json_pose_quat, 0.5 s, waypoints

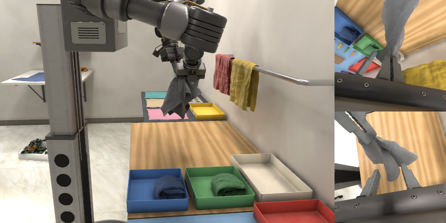R 398 -21 308, -6 55 -83, 99 11 1, 49. L 369 45 351, 29 -31 -91, 73 68 0, 3. Base. Camera 300 -1165 537, 1 96 -28, 100 -1 1
{"right": {"position": [0.398, -0.021, 0.308], "rotation": [0.212, -0.638, -0.714, -0.194], "gripper": 0.049}, "left": {"position": [0.369, 0.045, 0.351], "rotation": [0.200, 0.388, 0.896, -0.085], "gripper": 0.003}, "base": [0.000, 0.000, 0.000]}

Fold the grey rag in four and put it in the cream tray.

{"right": {"position": [0.398, -0.018, 0.299], "rotation": [0.212, -0.639, -0.714, -0.194]}, "left": {"position": [0.368, 0.045, 0.351], "rotation": [0.200, 0.389, 0.895, -0.085], "gripper": 0.000}}
